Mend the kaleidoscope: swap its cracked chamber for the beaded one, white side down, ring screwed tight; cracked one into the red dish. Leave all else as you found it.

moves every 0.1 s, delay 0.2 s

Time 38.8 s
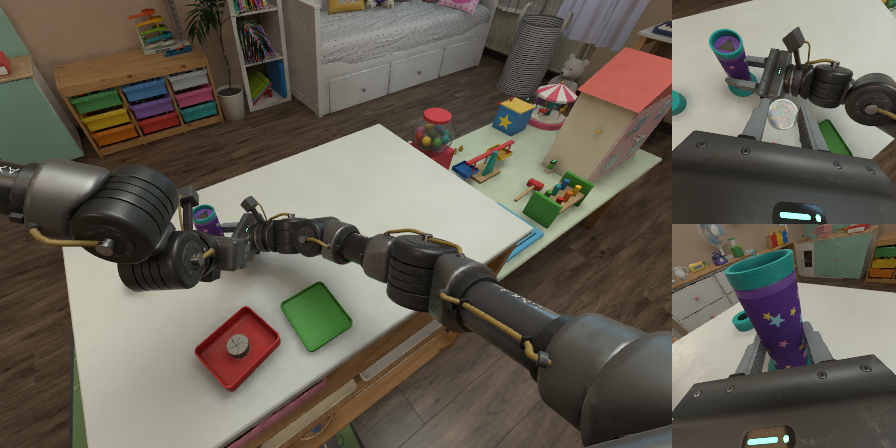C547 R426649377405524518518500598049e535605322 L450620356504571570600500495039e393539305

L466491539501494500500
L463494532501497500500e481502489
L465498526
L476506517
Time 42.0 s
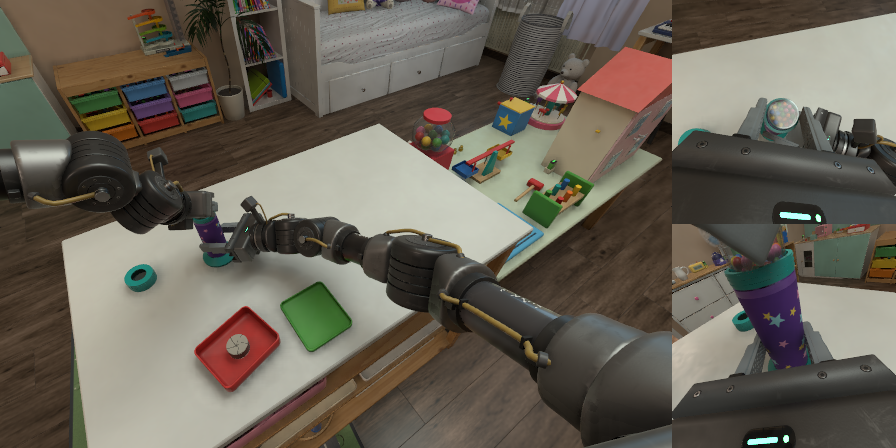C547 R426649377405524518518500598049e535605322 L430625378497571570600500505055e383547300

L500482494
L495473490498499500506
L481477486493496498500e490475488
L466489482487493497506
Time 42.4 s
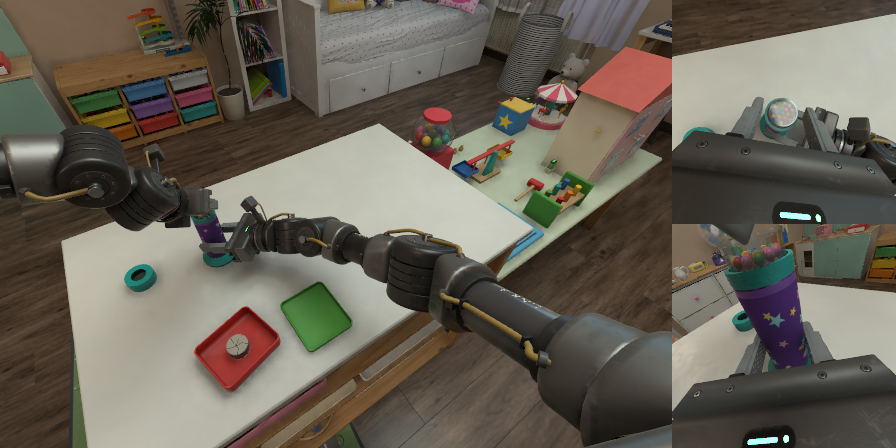C547 R426649377405524518518500598049e535605322 L429619376497572569600500505061e382543299

L457499481483492496500
L456505482482491496506
L457508483482491496500
L460512483482491496504
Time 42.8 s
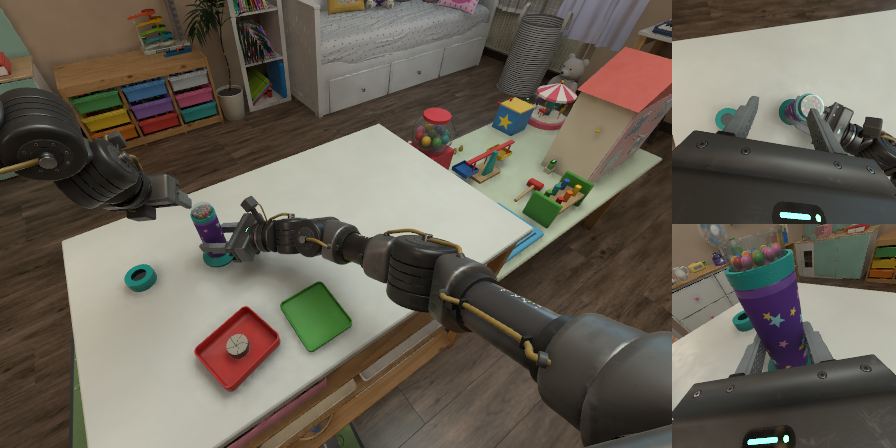C547 R426649377405524518518500598049e535605322 L413617369494585552599497516073e376537293

L464518484483491496500
L467527484483491496500
L473538486483492496500
L479546488483492496500
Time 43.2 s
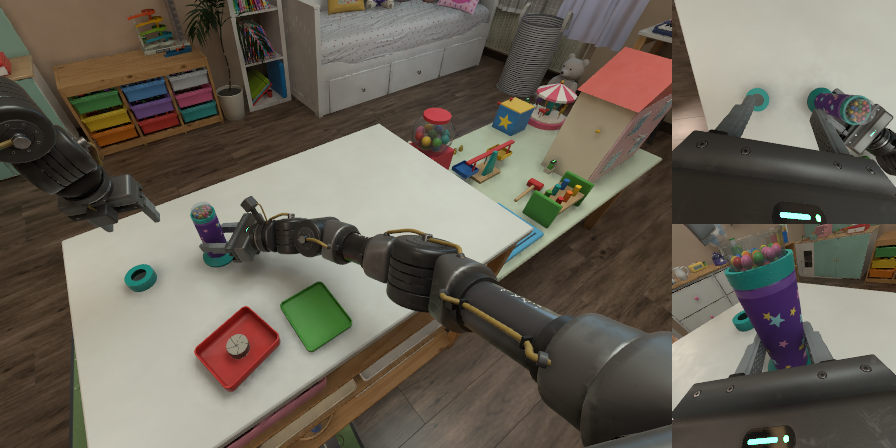C547 R426649377405524518518500598049e535605323 L396627361495597525595497531077e373539291

L486551491485493496500
L491549493487493497503
L495540495490495498500
L497528497494497499500
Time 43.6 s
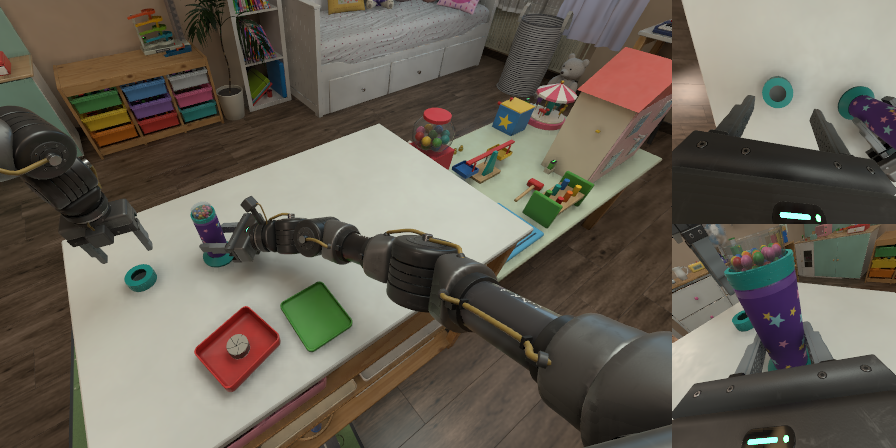C547 R426649377405524518518500598049e535605322 L391645358499600506592498540077e380552298

L499513498497498500500
hold
hold
hold
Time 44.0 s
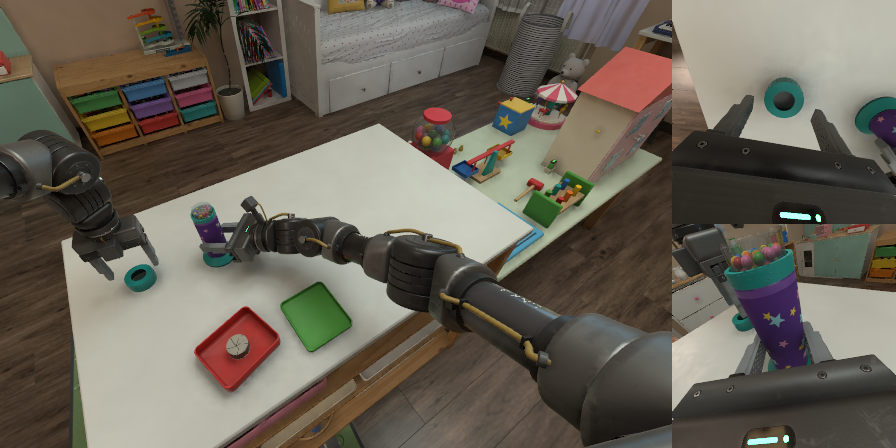C547 R426649377405524518518500598049e535605322 L390652357500600499590500543080e385557302

L500500500
hold
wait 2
L500510500500500500496
L499521500500500500493
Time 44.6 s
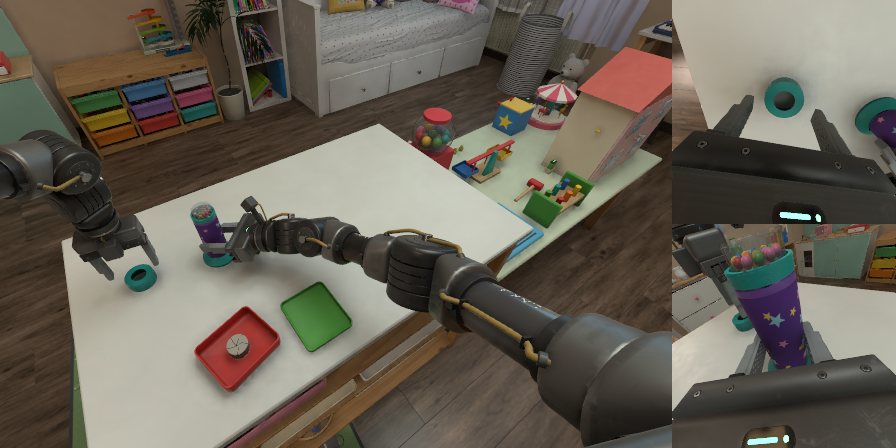C547 R426649377405524518518500598049e535605322 L390652357500600500590500543080e384557301

L499526500
L499523501
L500513500
L501504500
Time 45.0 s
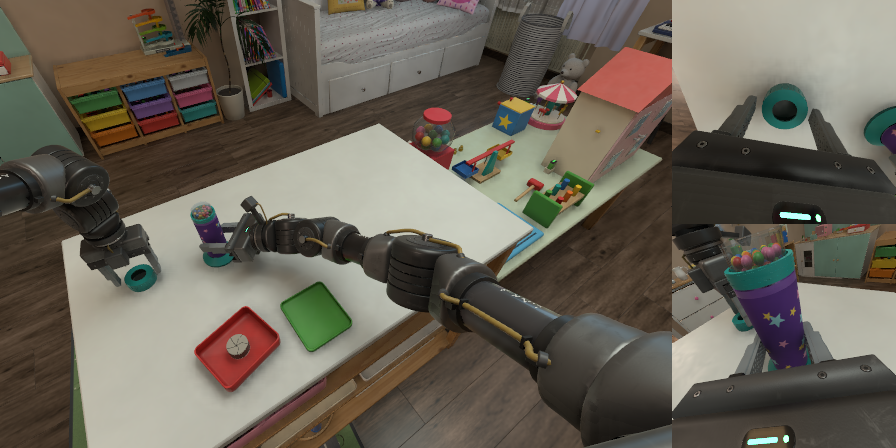C547 R426649377405524518518500598049e535605322 L390662357500600499590501543073e387564303

hold
L500500500501500500473
hold
hold
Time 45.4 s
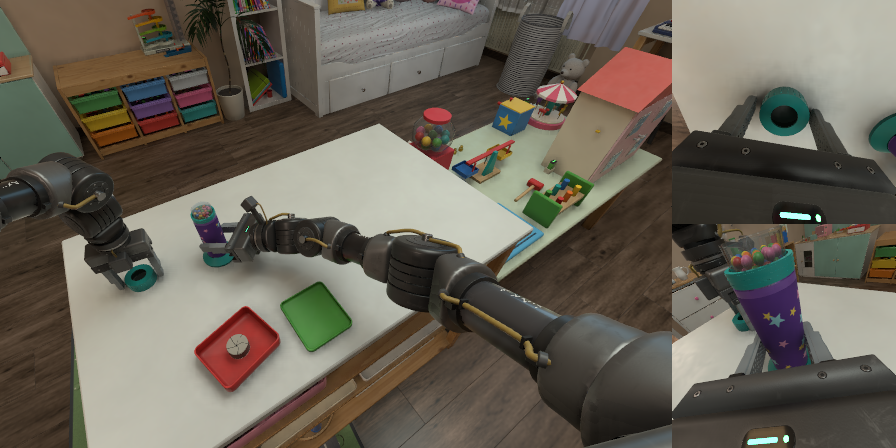C547 R426649377405524518518500598049e535605322 L390663357500600500590500543073e387565303

hold
hold
hold
hold
hold
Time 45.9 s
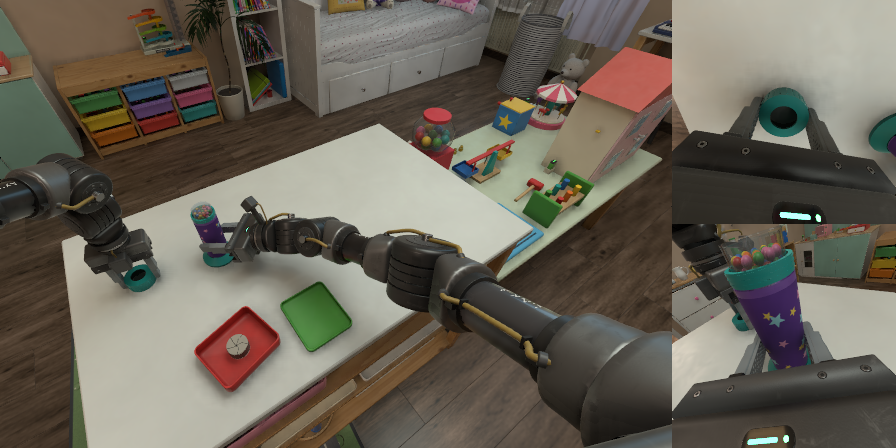C547 R426649377405524518518500598049e535605322 L389663357500600500590500543059e387565302

L501484500500498500500e497487500
L501467500500495500500e493475498
L502452500500491499500
L504446500499489499500
L506443503499488500500
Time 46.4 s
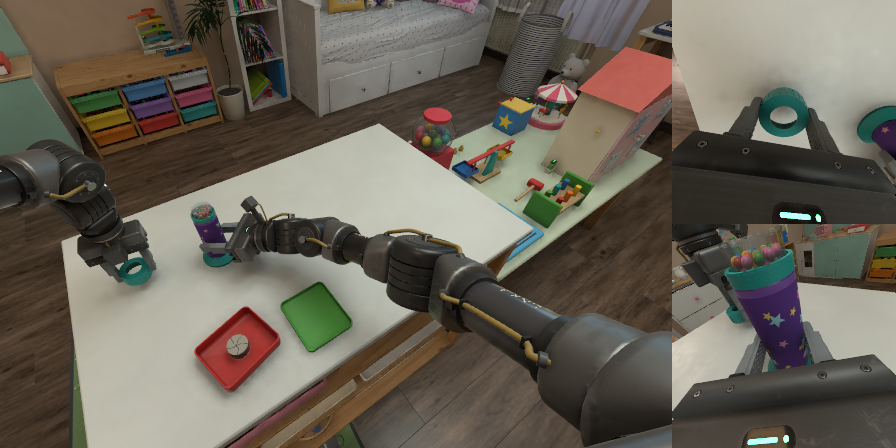C547 R426649377405524518518500598049e535605322 L390651357500600501587500550059e384556301

L509443504499487500500e505463500
L516445507500485500500e512461503
L524449510500485500500e521462507
L535461516499485500500e532474513
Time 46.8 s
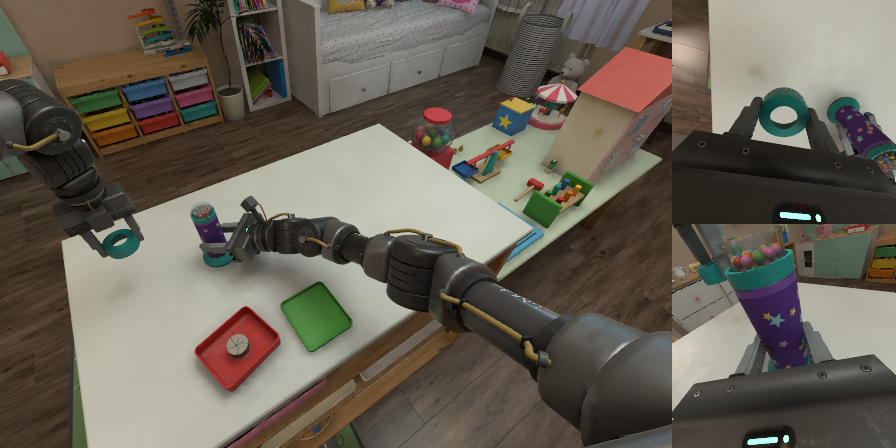C547 R426649377405524518518500598049e535605322 L394628359501600500576499565059e385541301

L544474521499486500500e542482518
L550488524500488500500e547493521
L552495525500489501500
L550501523500490500500
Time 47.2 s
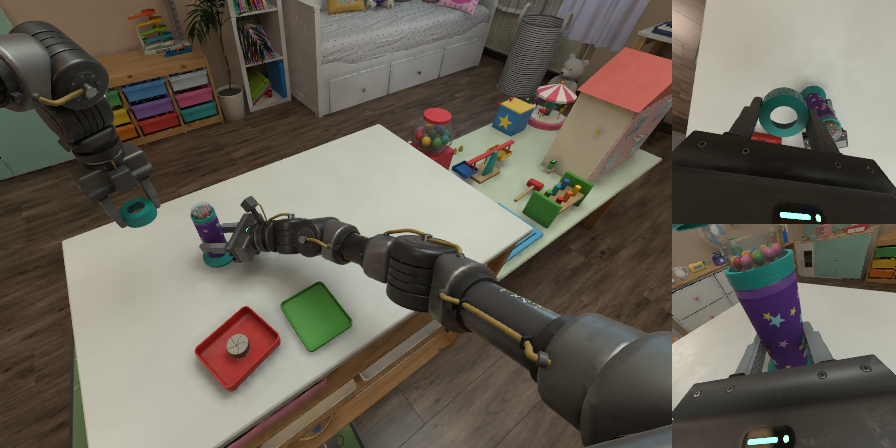C547 R426649377405524518518500598049e534605322 L413616368500600500560500580059e401533307

L546503521501492500500
L530510514501495500500
L516516507500497500500
L504512502
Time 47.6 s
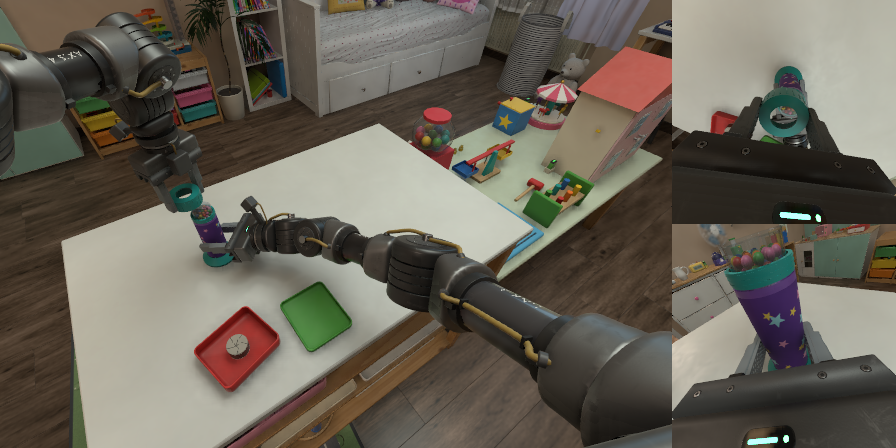C547 R426648377405524518518500598049e534605322 L429618376500600500551500586059e420538314

L501505500
hold
hold
L500506500
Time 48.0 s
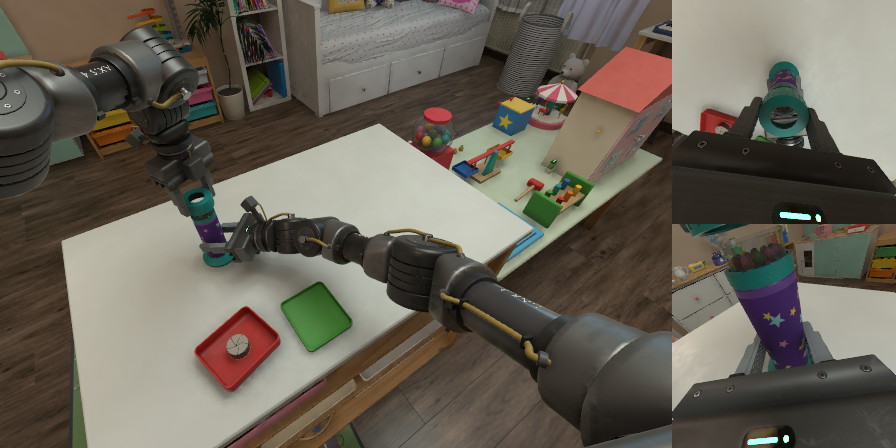C547 R426649377405524518518500598049e535605322 L430621376500600500550500586059e423541315

L499513501
L499515500
L500511500
L500505499
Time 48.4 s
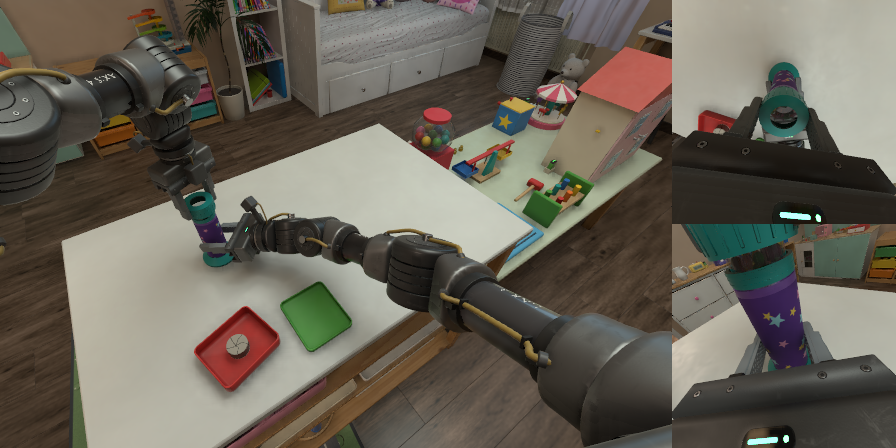C547 R426649377405524518518500598049e535605322 L430625376500600500550500586059e423543315

hold
hold
L500501500
L500501500500501500500
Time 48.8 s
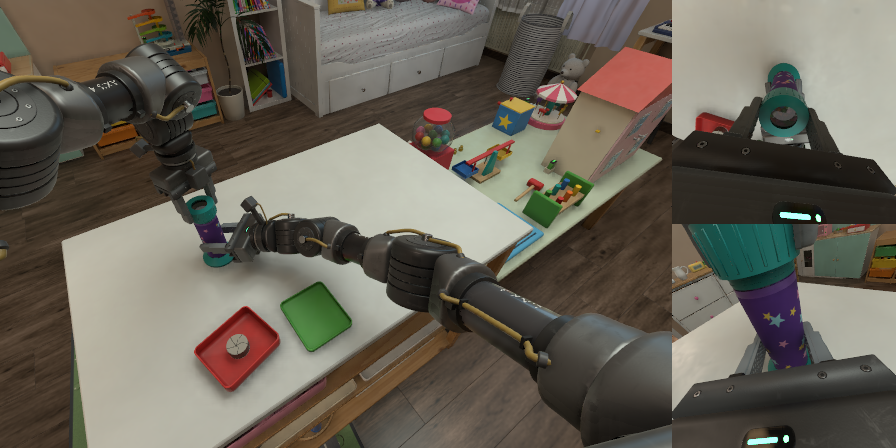C547 R426649377405525518518500598049e535605322 L430626376500600500551500586059e422544316

L500501500500508500500
L500501500500516500500
L500501500500520500500
L500501500500523500500
L500501499501534500500
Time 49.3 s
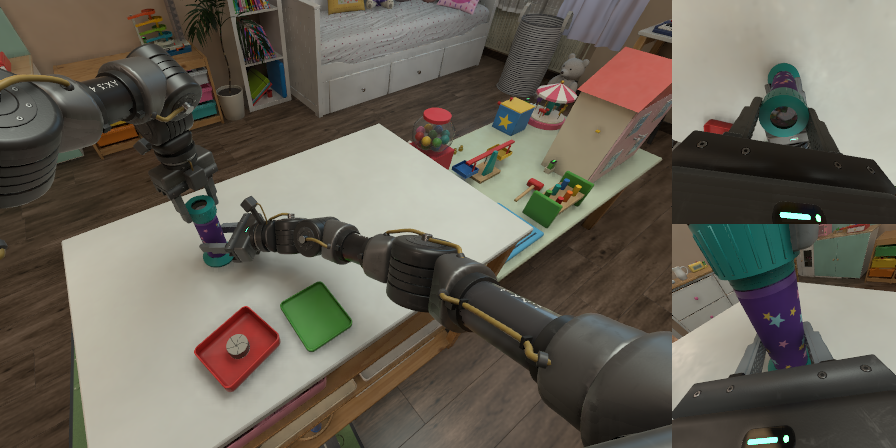C547 R426649377405525518518500598049e534605322 L430626376500600500565500576059e423543316

L500501499501544500500
L500501499500549500500e501499500
L500501500500550501500e503503501
L500501500500551501500e502503501
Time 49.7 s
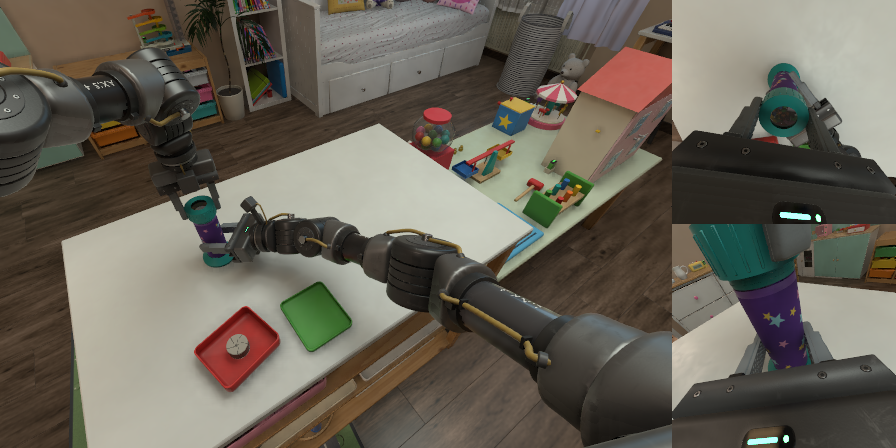C547 R426649377405525518518500598049e534605322 L430626376500600500596499529059e422541315

L500501500500551500500
L499501499500550500500e500500500
L499501499500551501500e500502500
L499501500500551501500e500501500
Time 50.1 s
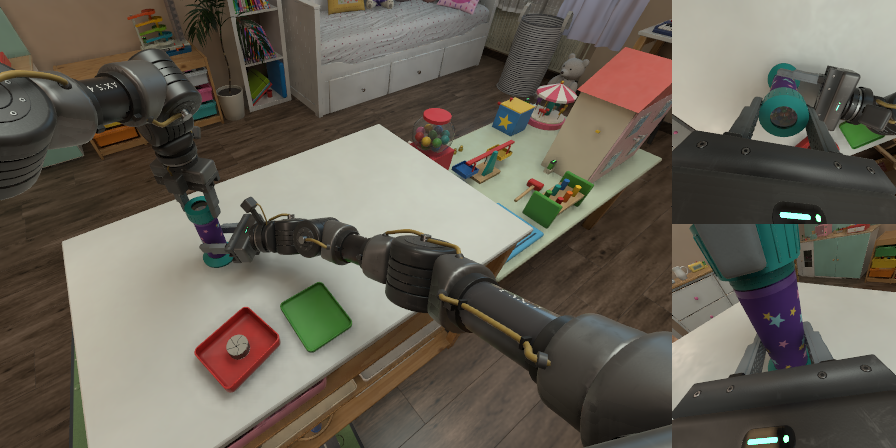C547 R426649377405525518518500598049e534605322 L430627376501600500587500450059e422541315

L499501500500551501500e500500500
L499501500500551501500e499501500
L499501499500550501500e500501500
L499501500500551501500
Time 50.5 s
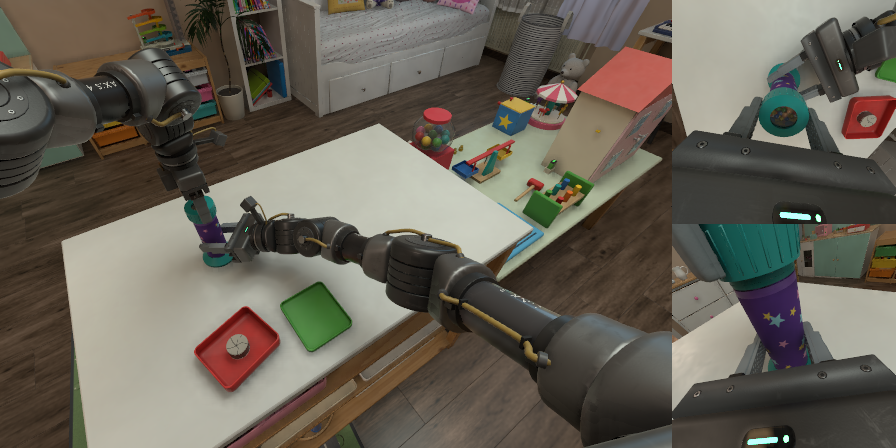C547 R426649377405525518518500598049e534605322 L430626376501600500531500405059e422541315

L499501500500547501500
L499501500500530501500
L498501500500512501500
hold
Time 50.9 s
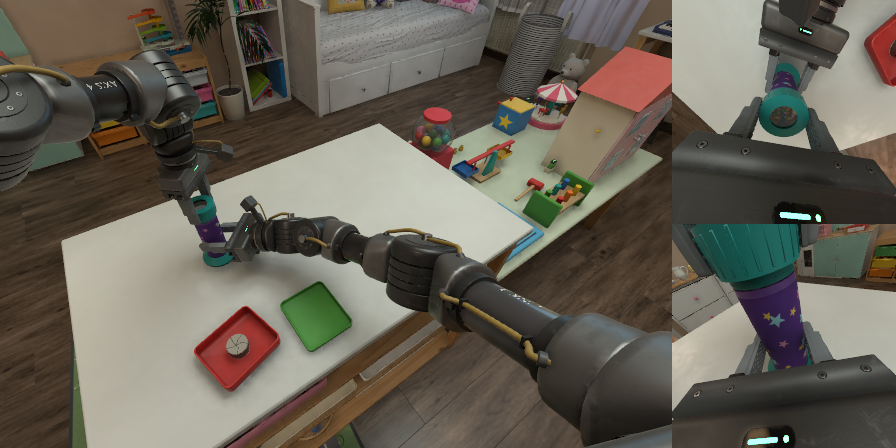C547 R426648377405525518518500598049e534605322 L430626376501600500478500402059e422538315

hold
L499501500500500501510
hold
hold
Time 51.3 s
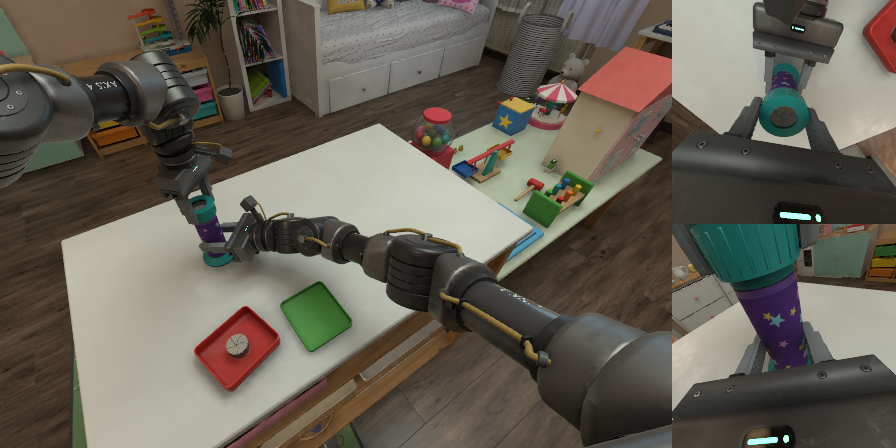C547 R426648377405524518518500598049e534605322 L430627376500600500477500403068e422538315

hold
L500499500501496500500
L500499500501477500500e497508501
L500499500500457500500
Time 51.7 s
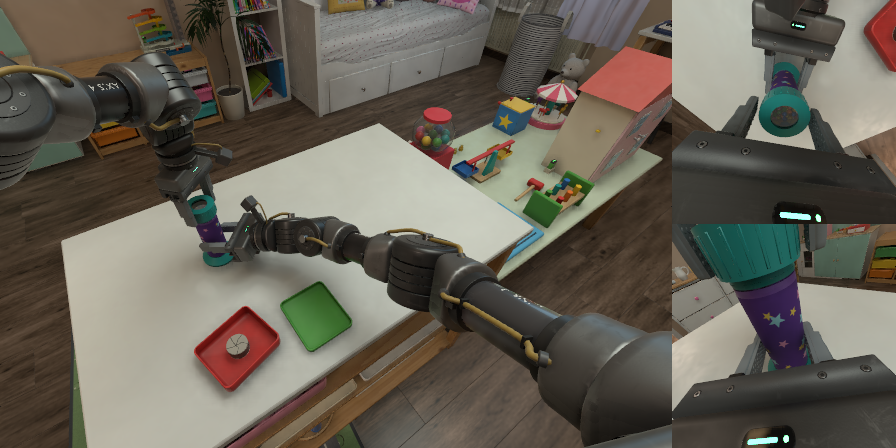C547 R426648377405524518518500598049e535605322 L430627376500600500482500402069e422538315

L500500499500446500500
L500500500500445500500
L500500499500445500500
L501499499500444500500e501505501
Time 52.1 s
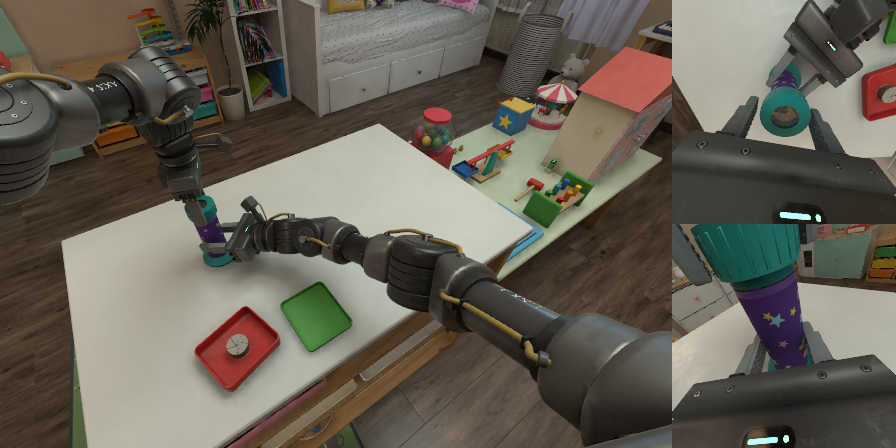C547 R426649377405524518518500598049e535605322 L430627376500600500555500416069e422544315

L501500499500445500500e501501500
L500499500500444500500e501499500
L500500500500445500500e501499500
L500499500500445500500
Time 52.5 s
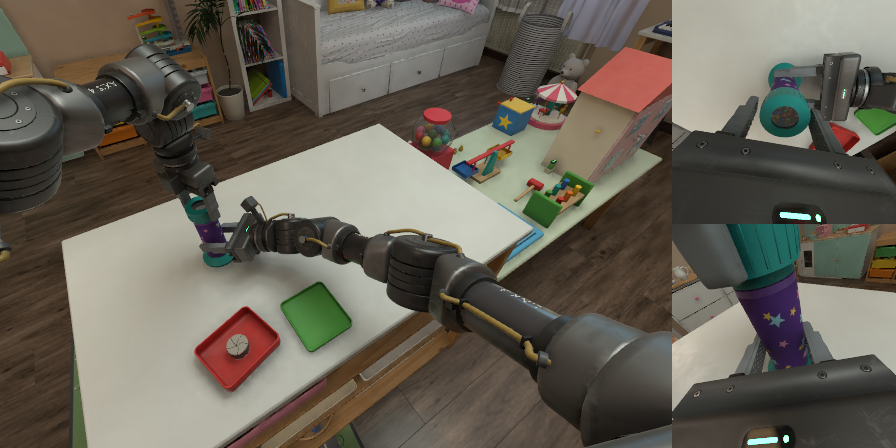C547 R426649377405524518518500598049e535605322 L430627376500600500596500471069e422545316

L500500499500445500500e500502500
L500500499500444500500e500497499
L500500500500445500500e499498500
L500499500500444500500e500499500
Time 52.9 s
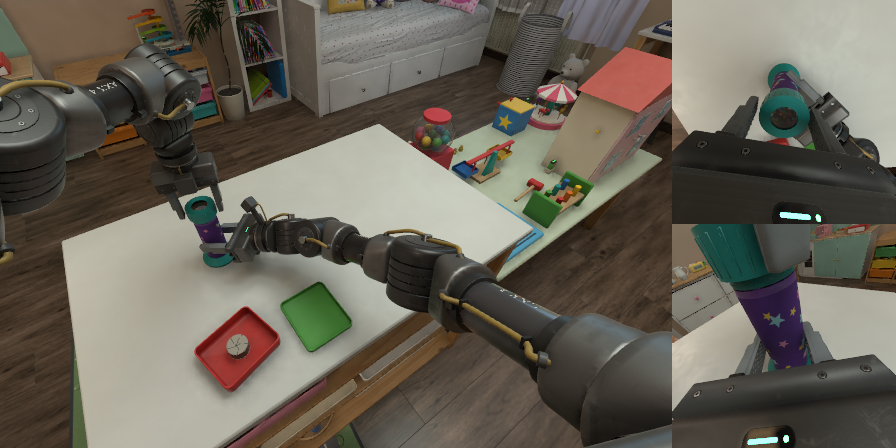C547 R426649377405524518518500598049e535605322 L430627376500600500588500548069e422545316

L500500499500444500500e499501500
L500499500500444500500e499500500
L500499500500445500500e500500500
L500499499500445500500e503500499
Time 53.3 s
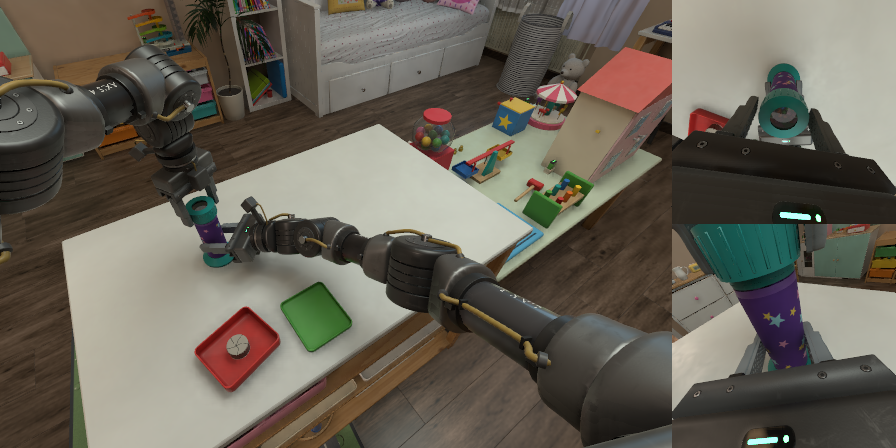C547 R426649377405524518518500598049e534605322 L430627376500600500526500597069e422546316

L501499500500445500500e501499500
L501500499500445500500e500500500
L500500499500444500500e500501500
L499500499500445500500e502500499
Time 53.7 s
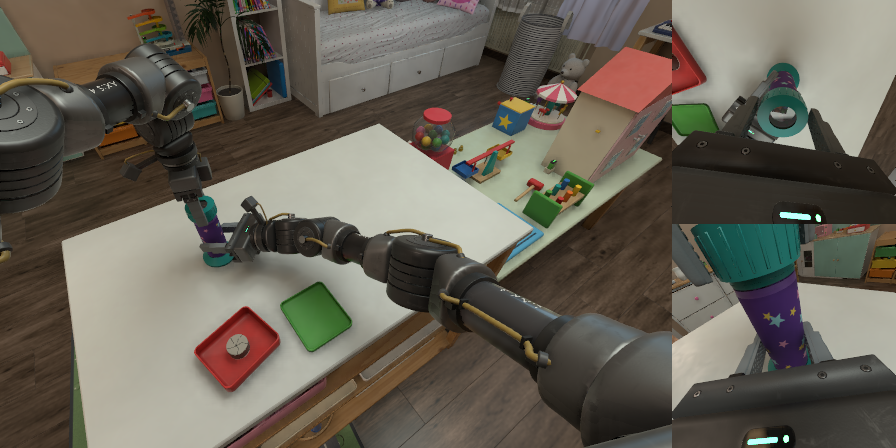C547 R426649377405524518518500598049e534605322 L430627376500600500449500586069e422545316

L500500500500444500500e500499500
L501499500500444500500e500499500
L501499500500445500500e500501501
L500500499500445500500e500500500
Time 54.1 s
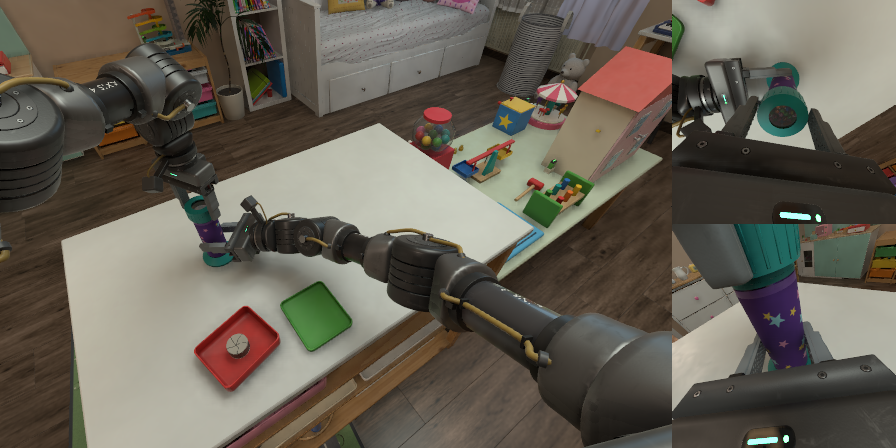C547 R426648377405524518518500598049e535605322 L430627376500600500403500523069e422545316

L499500500500444500500
L499500500500448500500
L501500499500467500500
L501500499500487500500
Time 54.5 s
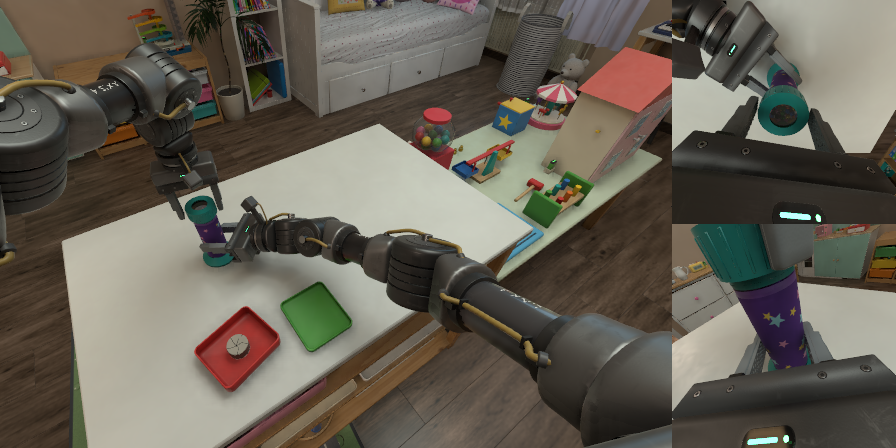C547 R426649377405524518518500598049e535605322 L430627376500600500418500443069e424547316

hold
L500499500500500500477
L500499500
hold
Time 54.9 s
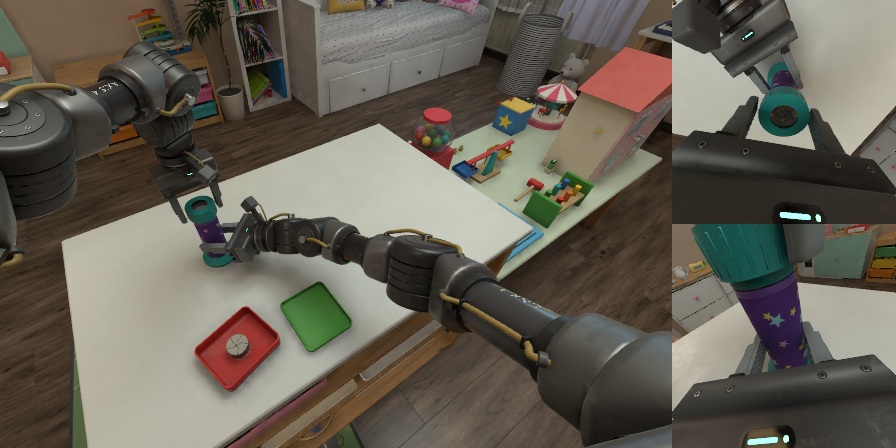C547 R426649377405524518518500598049e535605322 L430627376500600500421500438069e424548316

hold
hold
hold
L500500500500504500500e496495500
L500500500500522500500
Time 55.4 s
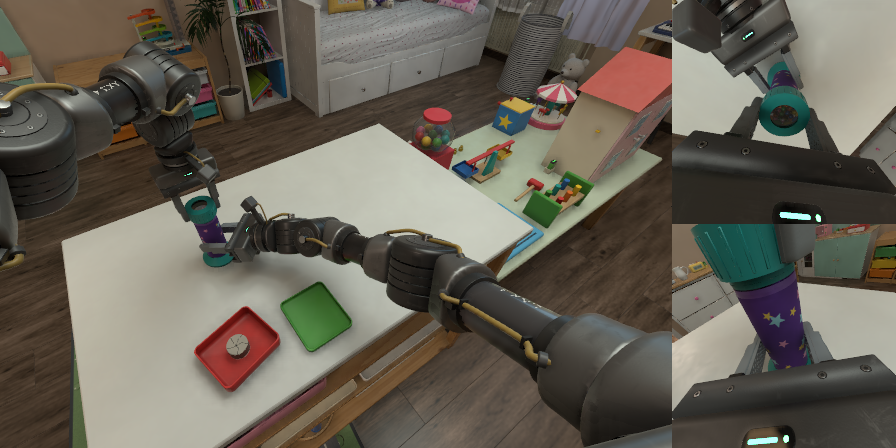C547 R426649377405524518518500598049e535605322 L430627376500600500421500438057e424548316

L500500499500543500500
L500500499500553500500
L500500499500556500500
L500500499500555500500
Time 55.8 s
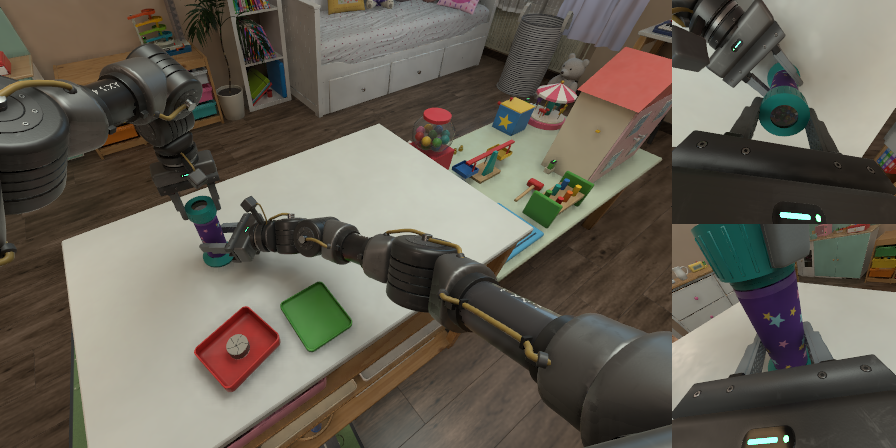C547 R426649377405525518518500598049e534605322 L430627376500600500403500475057e422544316

L500500499500556500500
L500500499500556500500e502498500
L499500499500555501500e503503501
L499500500500555501500
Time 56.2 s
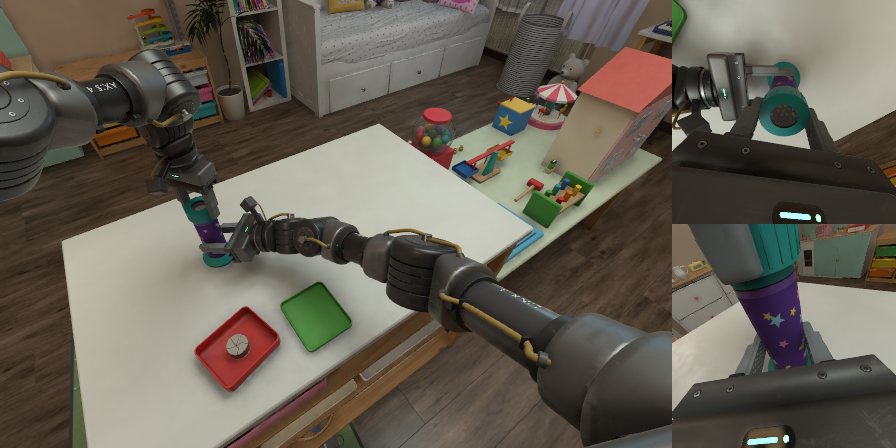C547 R426649376405525518518500598049e534605322 L430627376501600500415500552057e421541315

L499500500500555501500e501501500
L499500499500555501500e500502500
L499500500500555501500e500501500
L499500500500555501500e501498500
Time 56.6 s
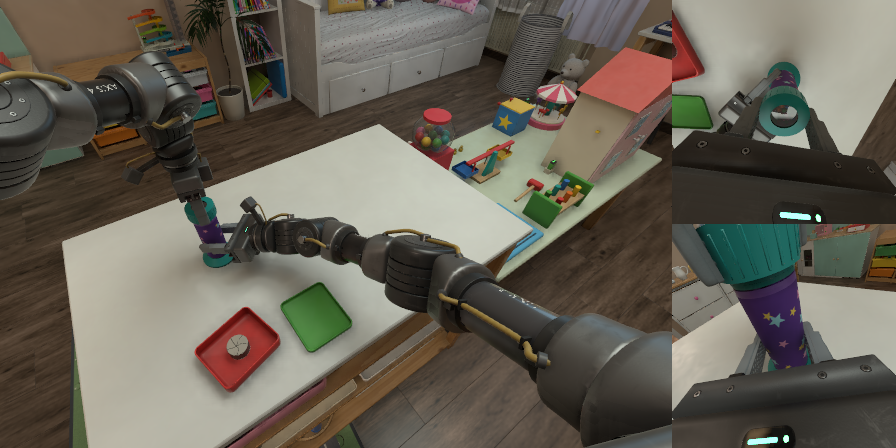C547 R426649377405525518518500598049e534605322 L430627376501600500488500599057e422541315

L499500500500556501500e502502501
L499500500501556501500e501500500
L499500500501556501500e501500500
L499500500501556501500e500500500
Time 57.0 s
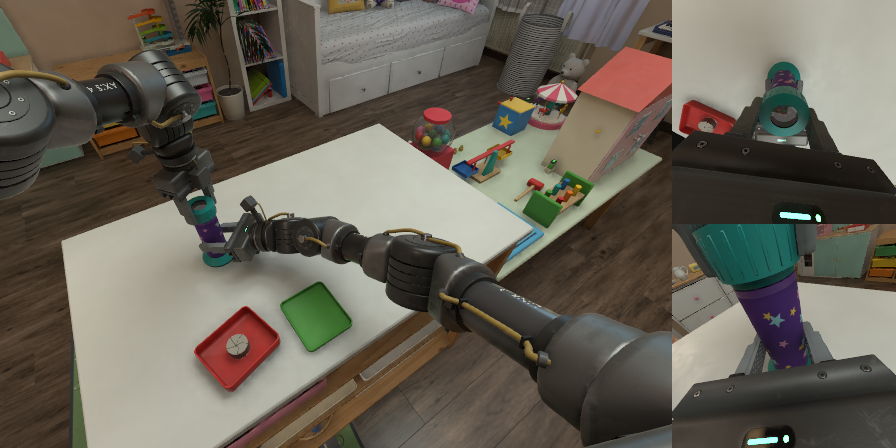C547 R426649377405525518519500598049e534605322 L430627376501600500554500584057e422541315

L499500501501555501500e502503501
L499501500501555501500
L499500501501555501500e501500500
L499500501501556501500e501501500
